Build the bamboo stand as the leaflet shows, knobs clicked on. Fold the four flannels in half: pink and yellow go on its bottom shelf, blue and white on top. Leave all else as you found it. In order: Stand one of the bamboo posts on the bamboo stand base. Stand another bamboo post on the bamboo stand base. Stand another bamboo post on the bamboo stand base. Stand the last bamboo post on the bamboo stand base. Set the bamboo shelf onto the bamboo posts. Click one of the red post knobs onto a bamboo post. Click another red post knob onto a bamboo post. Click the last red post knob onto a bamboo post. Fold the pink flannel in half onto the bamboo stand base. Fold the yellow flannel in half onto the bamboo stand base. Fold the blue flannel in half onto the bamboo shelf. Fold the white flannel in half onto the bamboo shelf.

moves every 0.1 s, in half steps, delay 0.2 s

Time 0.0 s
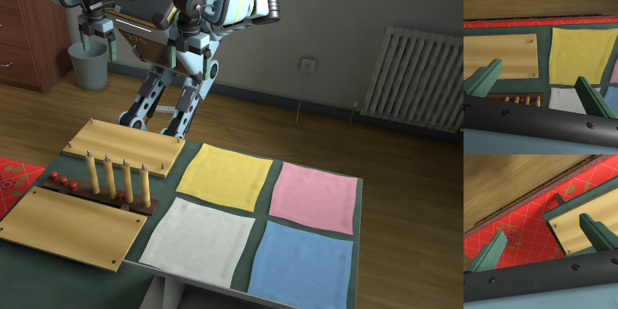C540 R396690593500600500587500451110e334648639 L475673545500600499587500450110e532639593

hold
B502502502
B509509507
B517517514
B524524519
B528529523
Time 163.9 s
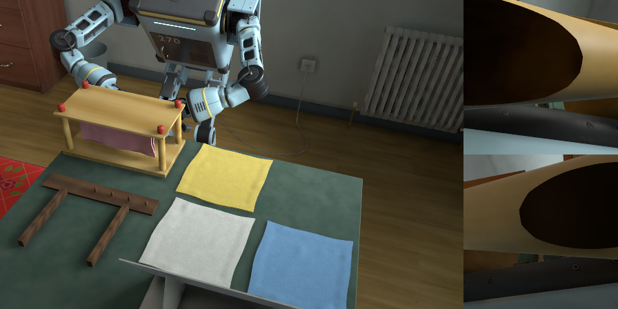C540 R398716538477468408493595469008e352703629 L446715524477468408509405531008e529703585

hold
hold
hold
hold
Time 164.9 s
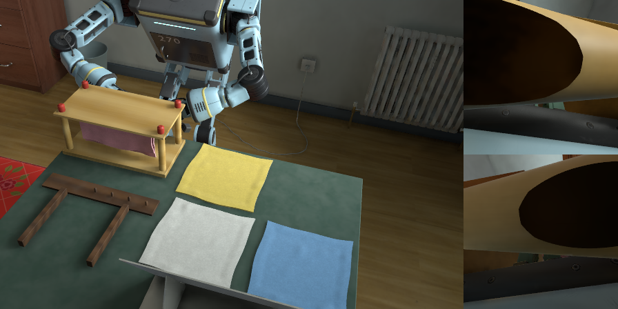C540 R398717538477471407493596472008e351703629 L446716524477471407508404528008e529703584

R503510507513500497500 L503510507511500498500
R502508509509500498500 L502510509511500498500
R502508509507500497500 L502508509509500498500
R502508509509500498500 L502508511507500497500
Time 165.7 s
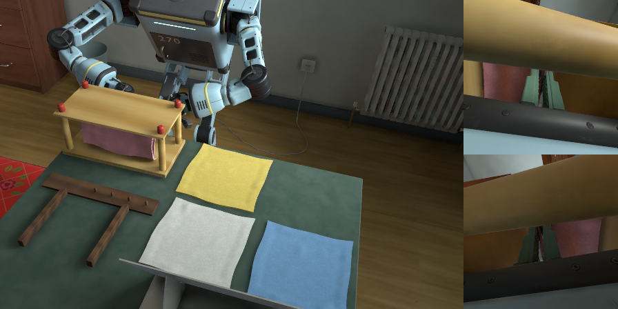C540 R398720541476485404497599486008e349702631 L447720527476485404505401514008e532702585

R502506511507500497500 L504508509507500497500
R502508511509500498500 L504508511508500500500
R502508509509502498500e498490498 L502508511508500500500
R502506509507500497500e498492498 L502508509507500497500
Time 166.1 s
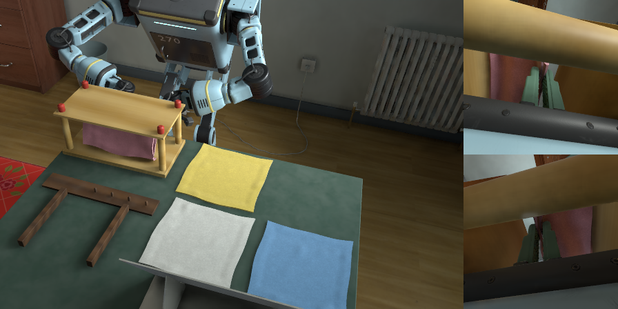C540 R399722544476492403499600492008e348702632 L447722530476492403503400508008e533701585

R504506509507500497500 L504508509507500497500
R502508511508500500500 L504506511509500498500
R504508511508500500500 L502506509509500498500
R502508509509500498500 L502508509509500498500
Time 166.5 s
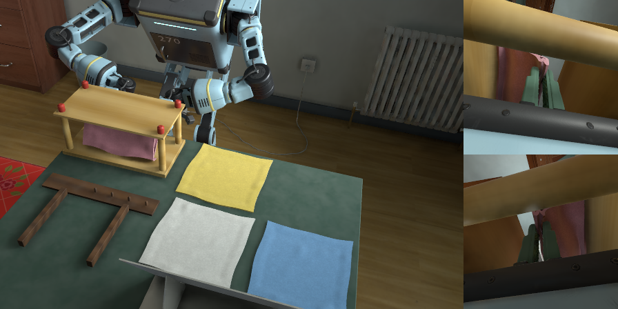C540 R400723545475497403500600497008e347701631 L448723532476496403502400503008e534701585

R502510509509500496500 L502508509509498498500
R502508509509500498500 L504508511509500498500
R502508511509500498500 L502508511509500498500
R502508511509500498500 L502508509511500498500
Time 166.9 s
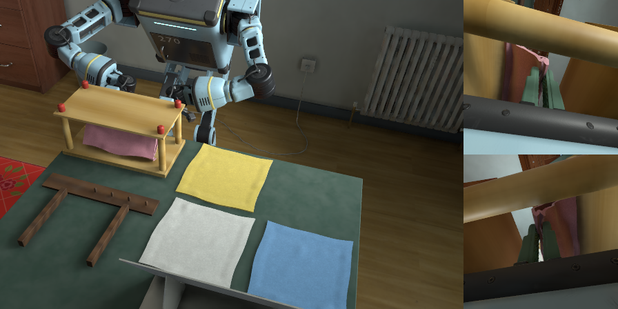C540 R400725548476503403502600503008e347701632 L448725533476503403500400497008e535701585

R502510509511500496500 L502510509511500496500
R502510509511500496500 L502510509509500496500
R504508509511500498500 L502508509509500498500
R502508509511500498500 L504508509511500498500
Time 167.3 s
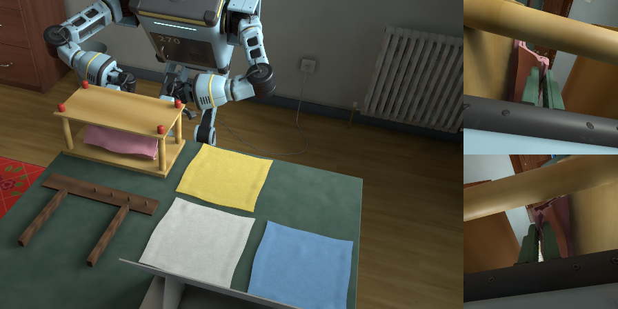C540 R401727550476511404504599510008e346700633 L449727536476510404498401490008e536701585

R502508509509500498500 L504510511511500496500e502490498
R502510511509500498500 L502510511511500496500
R504510511511500496500 L502508509511500498500
R504508509511500496500 L505508507511500498500
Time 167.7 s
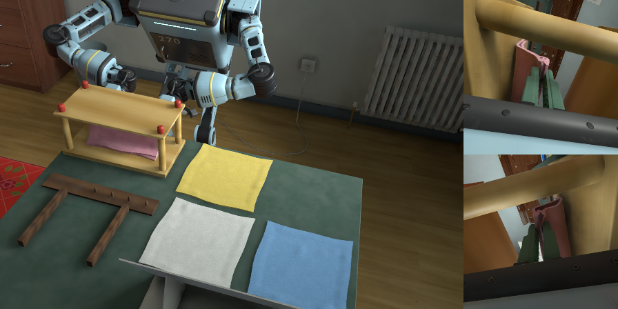C540 R401729552476518405505598517008e345700633 L449729538476518405496402482008e537699585

R502508509511500498500 L504508509511500498500
R502510511511500498500 L502510511511500496500
R502510511511500496500 L502510511511500496500
R502510509511500496500e498490500 L502510509511500496500
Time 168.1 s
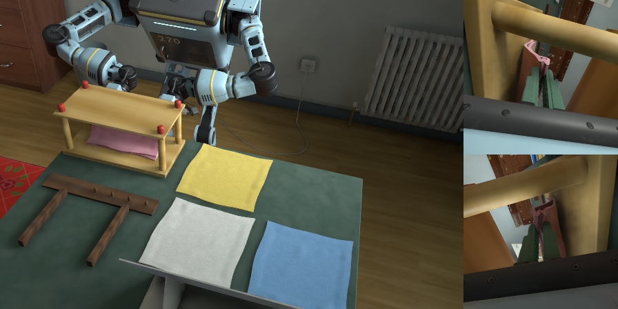C540 R402731554477526406507597525008e345700633 L450730540476526406495403475008e538699585

R502510509511500496500 L502508509511500498500
R502510509511500496500 L502508509511500498500
R502510511511500498500 L504510511511500496500
R502510511511500498500 L504510511511500496500
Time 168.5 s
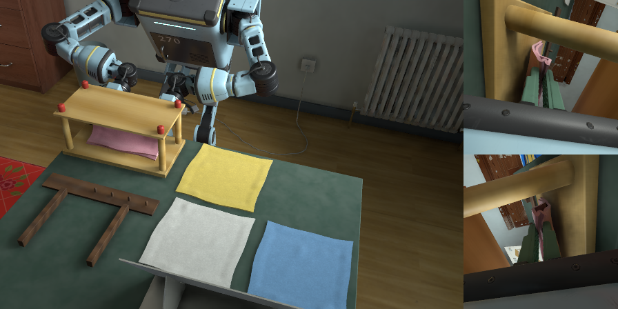C540 R402733556477534409509594532008e344698634 L450732542477533409493406467008e538698585

R502508509511500496500 L502510509511500496500
R502508509513500497500 L502510509511500496500
R504508509511500498500 L502510509511500498500
R504508509511500498500 L504508509511500498500
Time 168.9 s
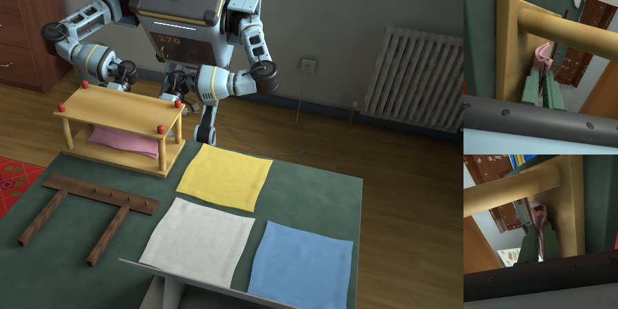C540 R403735558478543412511590541008e344698634 L451735544477542412490409459008e538698585

R502508509509500498500 L502506509509500498500
L501504504
hold
hold
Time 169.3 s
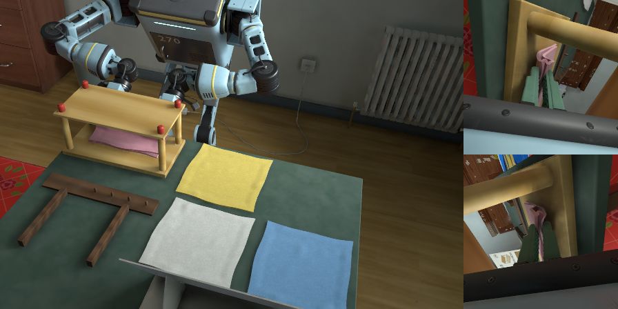C540 R404737560479547414512588546008e344698634 L451736546478547415490412454008e539698585

hold
R500502502 L502500502
R501502504 L503500505498500500500
R501502504498502500500 L503500505
R501502504496502501512 L502500502498500500512
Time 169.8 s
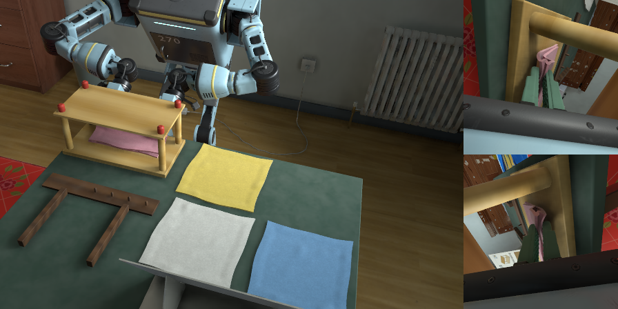C540 R404737560479547414512588546008e344698634 L451736546478547414489412455008e539698585

R501500504498500502500 L502500502498500500500
hold
R500498500 L500498500
L500498500
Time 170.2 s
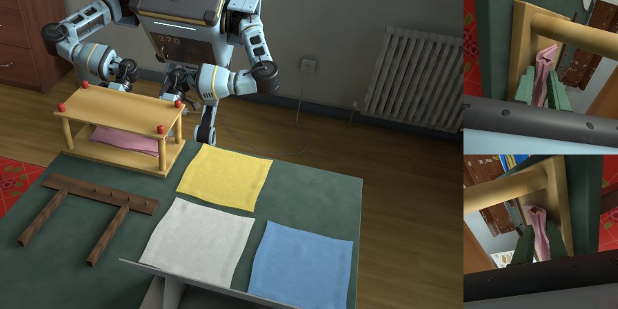C540 R404737561478546414512589544020e344699634 L452736547478546414489411456020e539698585

R504498511 L504498511
R506498522 L506500522e500498500
R507498526 L507500526e500496500
R505500524 L505498524
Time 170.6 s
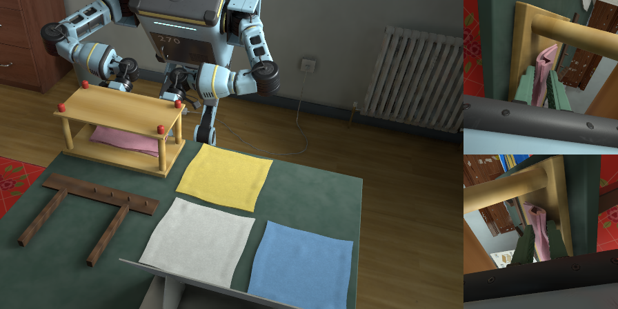C540 R404737563478546414512589544020e344699634 L453736549478546414489411456020e539698585

R506498522 L506498522
R507496524502500498503 L507496524500500500503
R508488528504500499500e498490498 L508488528502500498500
R510482533504500499500e501486496 L509480535506500499500
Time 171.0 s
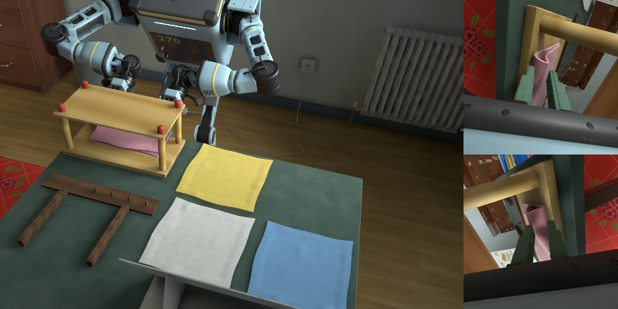C540 R406736568479546414512589545023e343700635 L454736554478546414489411456022e540698585

R511478535506500499500 L509478537506500499500
R511478535507500497500 L509478535507500497500
R510480531506500499500 L508482528
R506484522504500499500 L508486522504498499500
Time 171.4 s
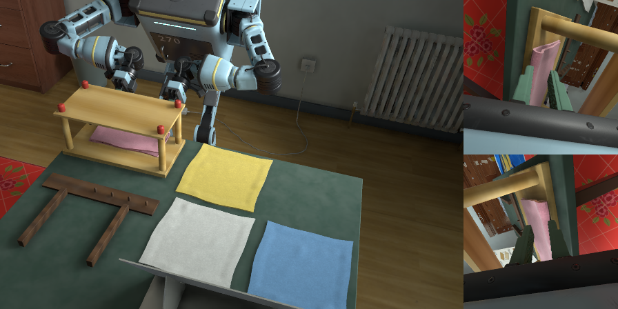C540 R408731577479551416514586549023e343697634 L456731563478550416488413451023e541696585

R504492511 L505492513
R501498504
hold
hold
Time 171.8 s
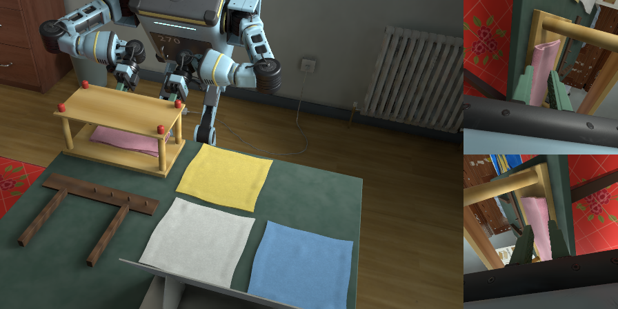C540 R409730579480552417514585550023e343696634 L457729565479552417488414450023e540696585

hold
B500501500
B500504499
B500506498
B499509497
B499511497
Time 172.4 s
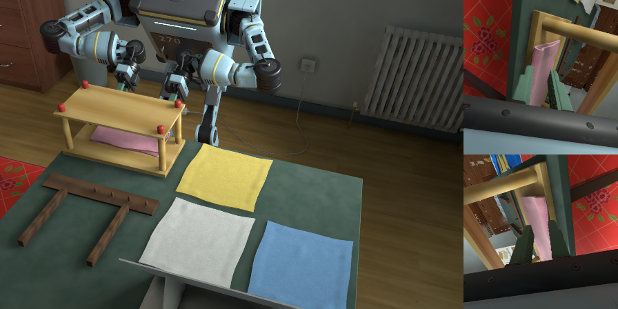C540 R410730579479552417514585550023e344696634 L458729565479551417488414450023e541696585

L500500500 B499514496
B499516496
B499518495
B499520494
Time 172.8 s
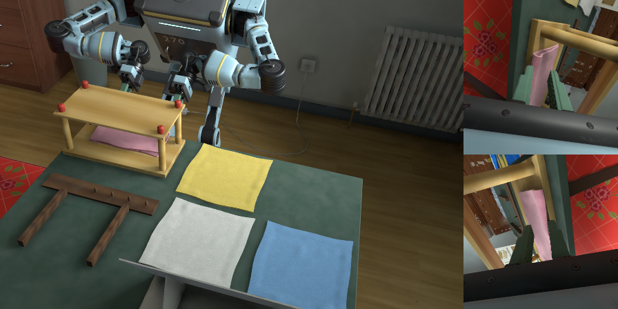C540 R414730579478552417514585550023e349696634 L462729564478552417487414450023e546696583

B499523493
B499525493
B499526493
B499528492
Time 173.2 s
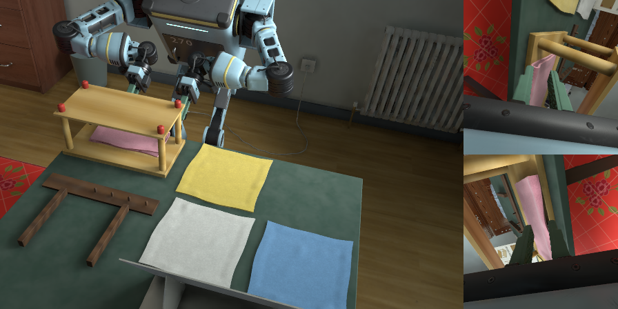C540 R422730578477552418516585550023e358696635 L470729562476552418486414450023e553696579

B498530491
B498532491
B498534491
B499535490
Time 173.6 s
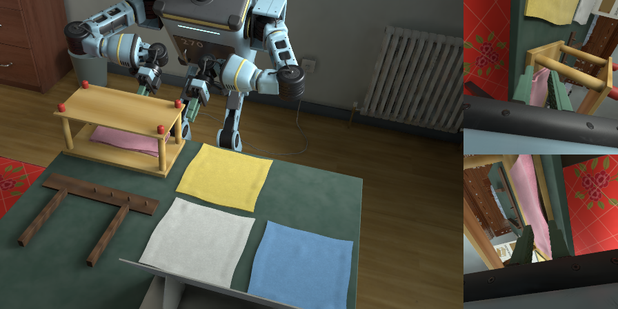C540 R431730576475552418517585549023e369696635 L478729560474551418485414451023e562696574

B499536490
B498536490
B498537489
B498539489
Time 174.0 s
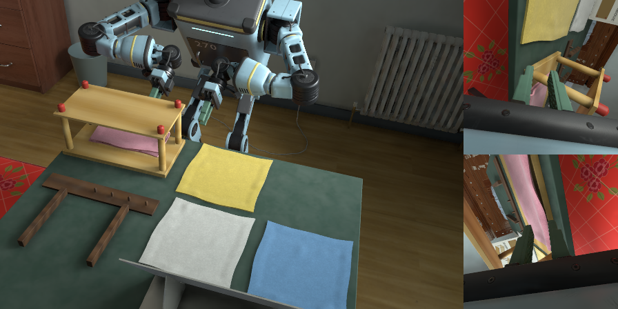C540 R442730574472552419518585549023e382696635 L489729556472552419484414451023e574696568

B498540489
B498540489
B498540488
B498540488
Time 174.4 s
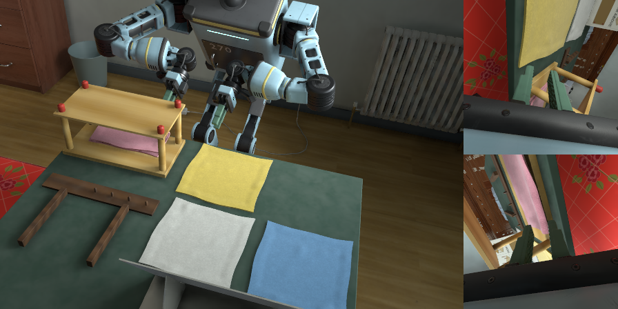C540 R455730572469552420520585548023e397696634 L501729552469552420482414452023e586696561

B498540489
B498539489
B498539489
B498539489
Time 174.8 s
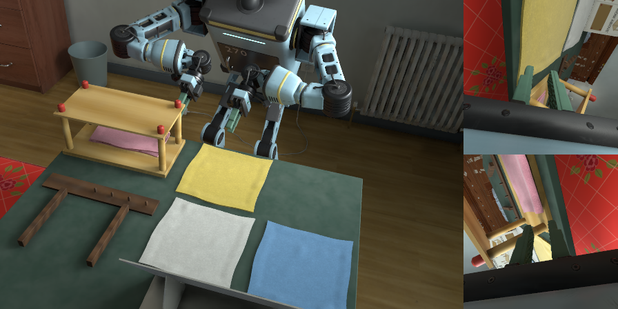C540 R467730569467552421521585547023e411696633 L513729547466552421481414452023e598696554

B498539489
B499538489
B499536489
B498535490
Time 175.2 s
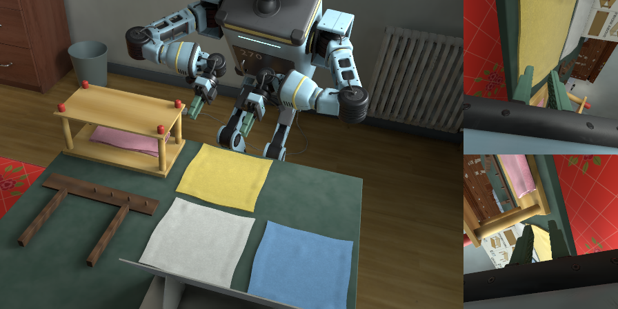C540 R479730565464552422523585547023e426696631 L524729542463551422479414453023e610696546

B498534491
B498533491
B499531491
B499530491
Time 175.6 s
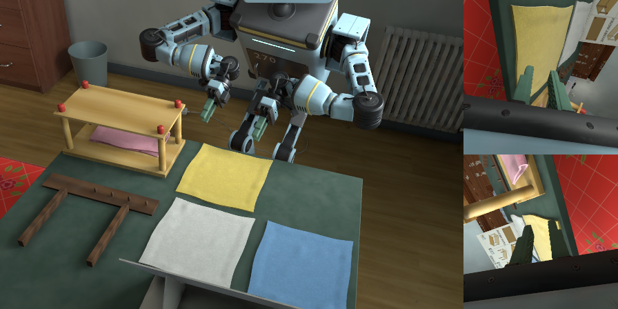C540 R490730562462552424524585546023e438696630 L534729538461551424478414454023e620696539

B498528492
B498526493
B499524493
B499522494
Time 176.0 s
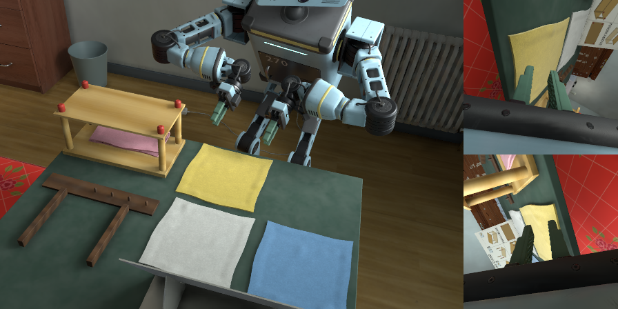C540 R499730559460552425525585545023e449696628 L542729534459551425476414454023e628696532

B499520494
B499517495
B499515496
B499513497
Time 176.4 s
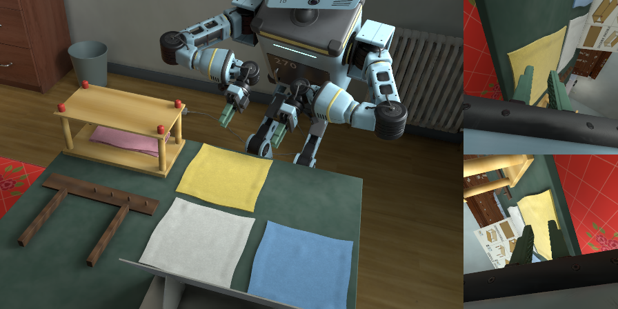C540 R505730557459552425526585545023e456696626 L548729530458551425476414455023e633696528

B500510497
B500508497
B500505498
B500503499
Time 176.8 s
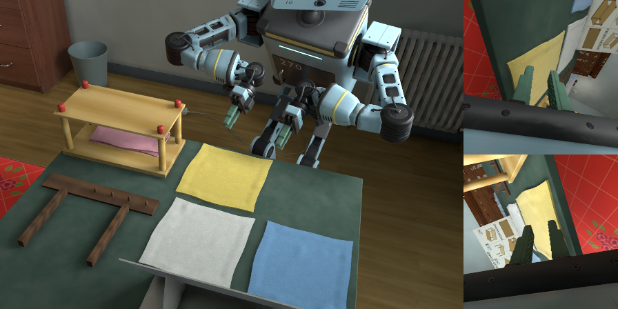C540 R508730555458552426527585545023e460696626 L551729529457552426475414455023e636696525

hold
hold
hold
R499500496502500498500 L498500498502498498500
R496498489506498499504 L497498493507498497504
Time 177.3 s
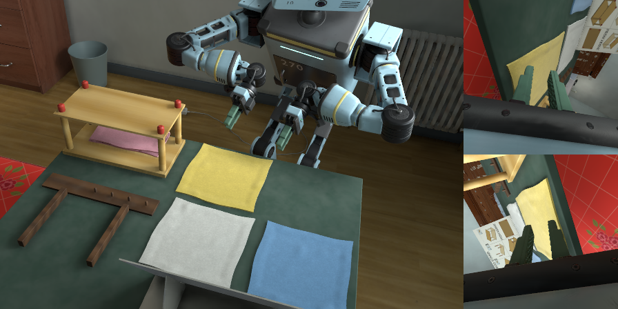C540 R508730555458552426527585545023e460696625 L551729528457552426475414455023e637696525

R492496480511496498500 L494496489511496496500
R488496471517496497504 L493496484515494495507
R483496462523496497500 L492496480520492492500
R482496457526496495504 L491496476522490490503
